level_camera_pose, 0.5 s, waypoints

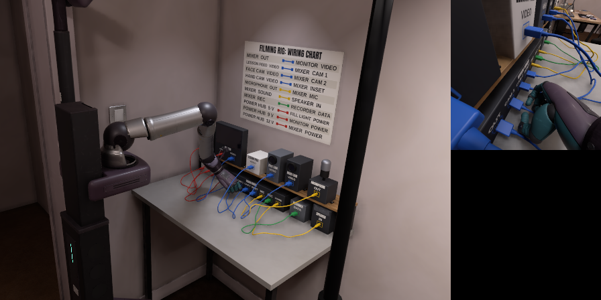R 85 836 1725, 26 86 44, 72 12 -68, 6, tips 17 32 106, 18 63 108, 6 43 74, -10 40 66, -21 39 60. Base. Camera 858, 2 34 94, 100 -5 0
R521709681526586544572512432006t500500500i500500500m500500500r500500500l500500500 B500500500

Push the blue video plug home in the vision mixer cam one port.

R501671664514582555576526441006i500499500r500499500
